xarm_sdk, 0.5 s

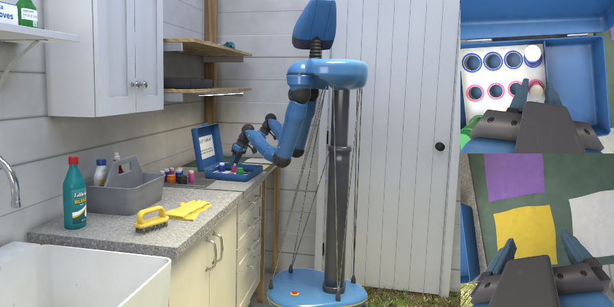R 449 -465 112, 44 0 -90, 0 -100 0, 94. L 496 -65 74, 42 -13 -90, -30 -95 0, 36. Base. Camera -253 2765 538, 26 -96 -14, -96 -26 1
right.set_servo_cartesian([449.2, -464.8, 112.2, -179.8, -25.8, -0.1])
right.set_gripper_position(850)
left.set_servo_cartesian([495.7, -64.8, 73.8, -179.8, -25.8, -17.7])
left.set_gripper_position(323)
base.move(0.0, 0.0, 0.0)

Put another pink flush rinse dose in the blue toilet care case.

left.set_servo_cartesian([498.5, -56.8, 104.4, -179.8, -25.8, -17.7])
base.move(-0.1, 0.2, 0.0)
